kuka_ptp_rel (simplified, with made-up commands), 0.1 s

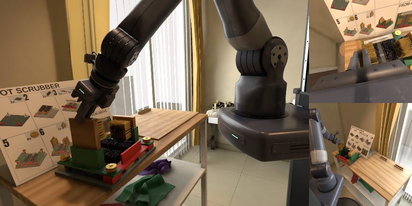R joints -18 40 95 115 -31 100, 596 68 182, 58 -31 -76, -47 -88 0, 15. Torso joints 536. Base. Camera 417 587 314, -4 -98 -20, -100 5 -6

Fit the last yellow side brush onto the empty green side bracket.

PTP_REL {A1 0.01, A2 0.99, A3 0.12, A4 -1.71, A5 0.42, A6 1.99}
GRIP(0.2)
